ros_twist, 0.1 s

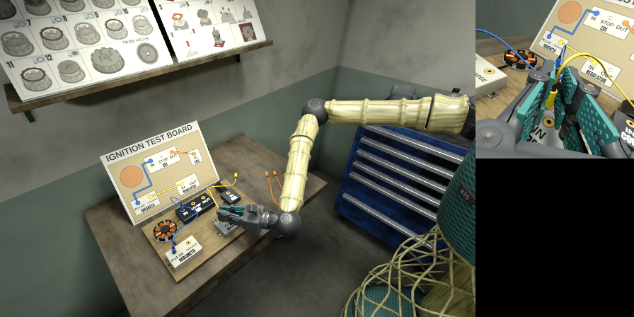R 880 -38 110, 96 -21 -15, -22 -98 -1, 11. Camera 735 532 803, 12 -79 -61, -99 -12 -3

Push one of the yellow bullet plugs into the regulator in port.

twist: {linear: {x: -0.003, y: -0.001, z: -0.005}, angular: {x: 0.00, y: 0.00, z: 0.00}}
gripper: {position: 0.000}
